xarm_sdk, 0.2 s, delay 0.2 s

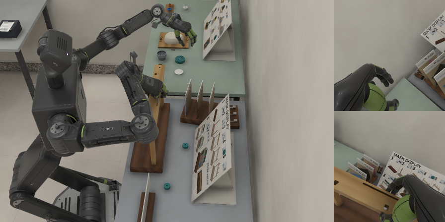R 419 60 302, 6 27 -96, 97 -22 0, 45, tips 14 16 124, 24 76 125, 6 77 125, -10 43 56, -22 42 51. L 621 405 309, 29 -17 -94, -82 47 -34, 37, tips 15 -21 125, 24 -73 126, 7 -72 125, -10 -40 66, -22 -39 60. Base. Camera 349 -1261 1508, 6 71 -71, 99 -12 -4
right.set_servo_cartesian([419.3, 60.2, 302.4, -179.9, -15.8, 77.0])
right.set_gripper_position(401)
right.move_thumb(14.4, 16.1, 124.3)
right.move_index(24.2, 76.2, 125.1)
right.move_middle(5.7, 76.6, 125.1)
right.move_ring(-9.8, 42.9, 55.5)
right.move_little(-21.8, 42.0, 50.7)
left.set_servo_cartesian([620.9, 405.2, 309.2, -160.2, -0.2, -119.9])
left.set_gripper_position(324)
left.move_thumb(15.2, -20.9, 124.5)
left.move_index(23.7, -72.7, 125.7)
left.move_middle(6.6, -72.3, 125.3)
left.move_ring(-9.8, -40.2, 65.9)
left.move_little(-21.5, -38.6, 59.6)
base.move(0.0, 0.0, 0.0)

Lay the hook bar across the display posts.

right.set_servo_cartesian([419.4, 59.3, 300.4, -179.9, -15.8, 77.0])
right.set_gripper_position(271)
right.move_thumb(16.4, 31.1, 122.2)
right.move_index(22.8, 68.8, 124.2)
right.move_middle(6.4, 69.9, 123.1)
right.move_ring(-10.0, 42.7, 55.7)
right.move_little(-21.5, 42.1, 50.7)
left.set_servo_cartesian([620.9, 405.1, 309.2, -160.3, -0.2, -119.9])
left.move_thumb(15.3, -20.6, 124.5)
left.move_middle(6.6, -73.2, 125.3)
left.move_ring(-9.8, -40.6, 65.7)
left.move_little(-21.3, -38.5, 59.6)
base.move(0.0, 0.1, 0.0)
